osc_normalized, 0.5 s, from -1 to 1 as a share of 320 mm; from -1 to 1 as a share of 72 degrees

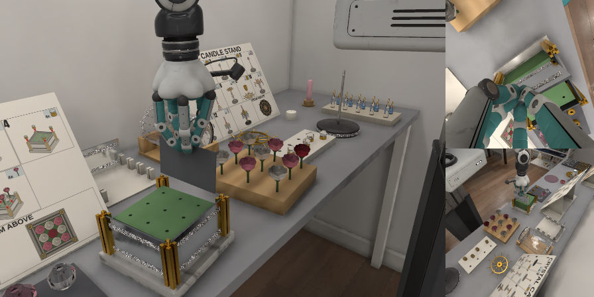R 398 213 192, 0 0 -100, 17 99 0, 12, tips 0 -11 145, 7 -1 150, 8 14 147, -9 13 147, -10 -3 147. Base. Camera 109 699 431, 38 -83 -41, -91 -40 -3

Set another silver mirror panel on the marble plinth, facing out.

[-0.002, 0.001, -0.027, -0.056, 0.024, 0.030, 1.00, 0.000, 0.000, 0.000, 0.000, 0.000, 0.000, 0.000, 0.000, 0.000, 0.000, 0.000, 0.000, 0.000, 0.000, 0.000, 0.000, 0.000, 0.000]
